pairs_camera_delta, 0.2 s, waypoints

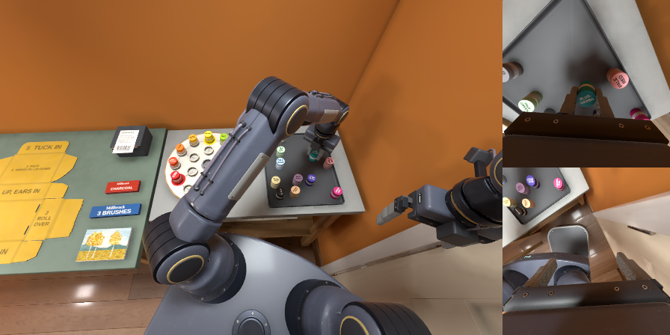R 321 123 413, 0 53 85, 93 32 -20, 110. L 246 -52 815, 1 53 85, 79 52 -33, 31. Base. Head 22 58. Camera 730, 0 -53 -85

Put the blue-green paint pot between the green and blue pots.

R: position x=+0 y=+0 z=+0 rotation rx=+0.1 ry=+0.1 rz=+0.0 | L: position x=-28 y=-17 z=-30 rotation rx=+0.0 ry=-0.6 rz=-0.3 grip=-10 | base forward=+0 left=+0 turn_left=+0.0 | head pan=-0.1 tilt=+0.0
